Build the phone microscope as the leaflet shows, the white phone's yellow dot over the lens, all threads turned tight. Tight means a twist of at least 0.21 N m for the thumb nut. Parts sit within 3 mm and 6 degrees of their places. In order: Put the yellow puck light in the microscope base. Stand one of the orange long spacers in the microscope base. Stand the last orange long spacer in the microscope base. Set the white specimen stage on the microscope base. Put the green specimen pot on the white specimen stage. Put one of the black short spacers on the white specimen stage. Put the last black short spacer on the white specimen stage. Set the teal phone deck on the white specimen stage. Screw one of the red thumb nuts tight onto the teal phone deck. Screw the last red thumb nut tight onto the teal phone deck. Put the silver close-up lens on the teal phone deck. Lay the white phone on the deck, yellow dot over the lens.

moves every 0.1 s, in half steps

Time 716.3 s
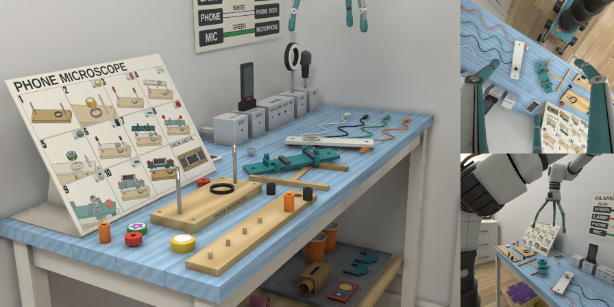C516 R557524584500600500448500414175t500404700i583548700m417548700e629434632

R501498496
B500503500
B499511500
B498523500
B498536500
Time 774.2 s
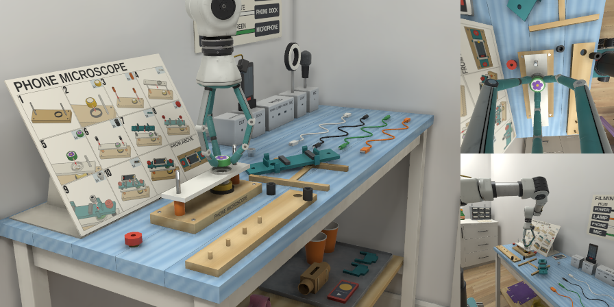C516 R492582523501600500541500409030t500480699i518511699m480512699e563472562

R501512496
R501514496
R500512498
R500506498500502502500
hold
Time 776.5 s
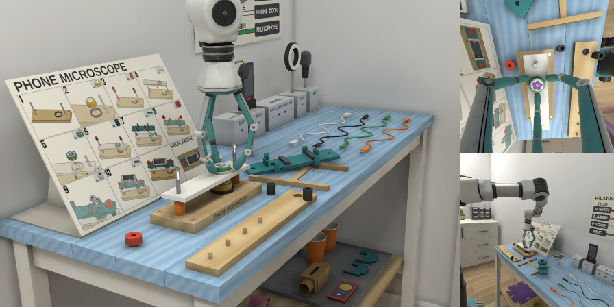C516 R493585523500600500541500409043t500472699i524514699m476514700e563474562

hold
Ri501500500
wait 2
R500478498
R504456497t500502500i498499500m503498500
R514428502t500504500i496498500m505497500
R533416505
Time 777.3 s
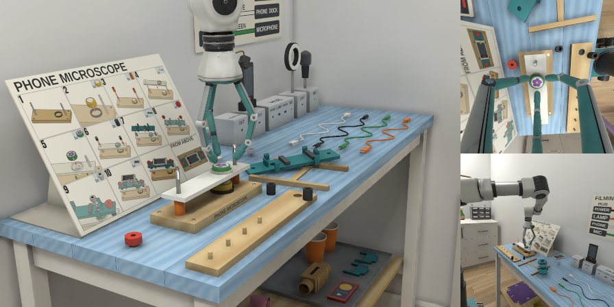C516 R493578523500600500541500409037t500475699i522512699m479512700e564471563

R567436514500506500500t500501500m502499499
R599470524500510500500t500505499i493496498m507496498
R615514527500514500500t500500501i499500500m501499500e592494549
R613546526500514500500t500504499i495497499m506497499e583512544
R587568517t500499501i503502501m496502501e555522530
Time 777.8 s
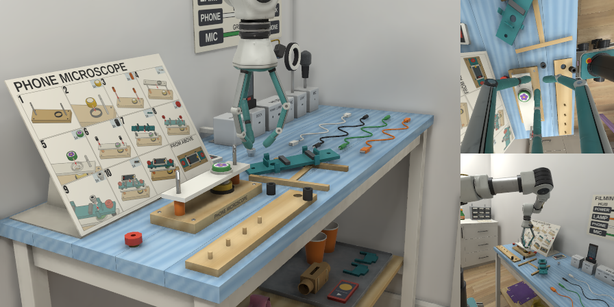C516 R511577528499600500534501406026t500479699i517510698m485509698e579467570

R560578511i502501501
R533568505t500498501
R514550500
R506532497e507536509
R501518496e507540509
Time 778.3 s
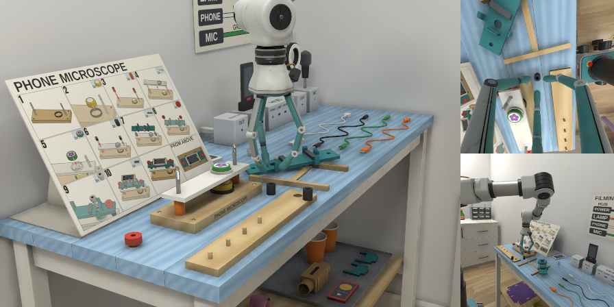C516 R517588529500600500533500406033t500477700i520511700m480511699e582472573

R502508498500502500500e514530510
R502506498
hold
R500498498500500500500
hold
hold
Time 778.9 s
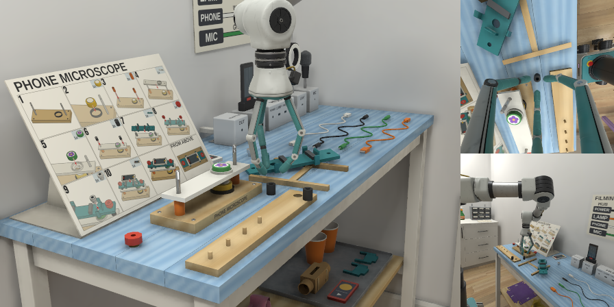C516 R517589529500600500532500405033t500477700i520511700m480511699e582476574

hold
R500514498
R500530498
R500542498
R502546498
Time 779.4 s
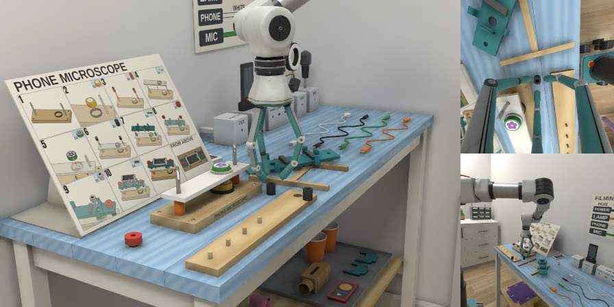C516 R517594529500600500533500405033t500477700i520511700m480511699e582478573

R500540498
R500532498
R499518496
R501508496
R501502496
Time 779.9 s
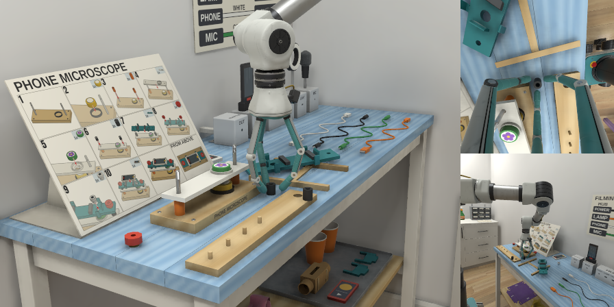C516 R517599529500600500533500405033t500477700i520511700m480511699e580481573

Rt500503500i498499500m502499500
Rt500505500i496498500m504498500
Rt500505500i496498500
Rt500505500i496498500m504498500
Rt500505500i496497500m504498500
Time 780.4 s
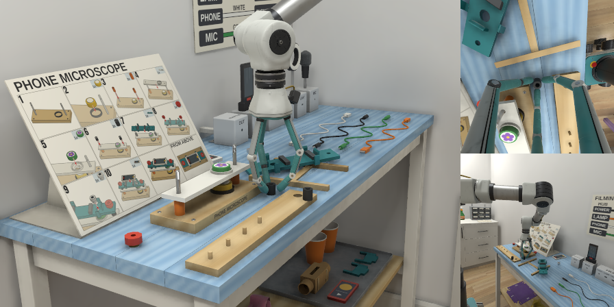C516 R517599529500600500533500405021t500484700i515509699m485509699e580481573

Rt500505500i496497500m504498500
Rt500505500i496497500m504498500
Rt500501500i499500500m500500501
Rt500504498i494497498m505497498
Rt500508497i489494496m510494496
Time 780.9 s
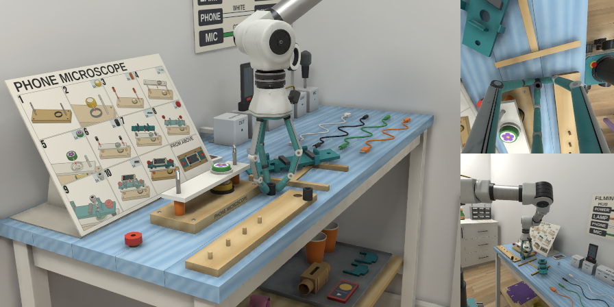C516 R517599529500600500533500405015t500488699i513507700m487508700e580481573

Rt500511496i485491494m515491494
hold
Ri486492494
Rm513493495
hold
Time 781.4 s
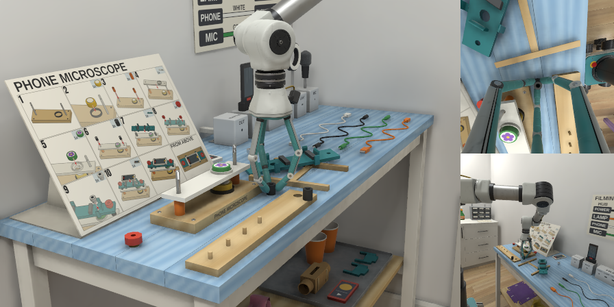C516 R517599529500600500533500405013t500489699i512506699m488507699e580481573

Rt500509497
hold
R500494498
R500476498
R500452498
R496422499e517460504
R486396502e516448502
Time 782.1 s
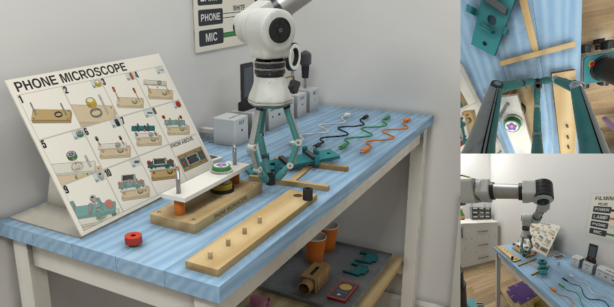C516 R516592529500600500532500405013t500489699i512506699m488507699e581479573

R463384508
R439384511498500498500i486493494m514493494
R423402515
R417426516
R429450515498500498500
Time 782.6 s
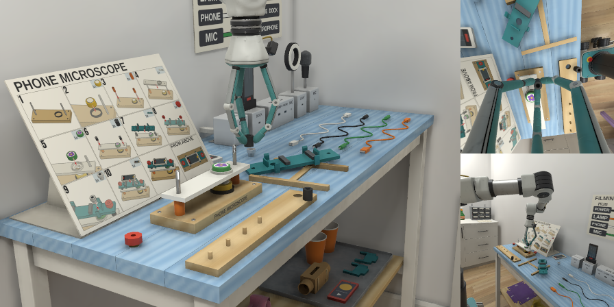C516 R504573532500600499532499405013t500489699i512507699m488507699e579470571

R445468510
R466486505
R484496500
R494502499
R500504498
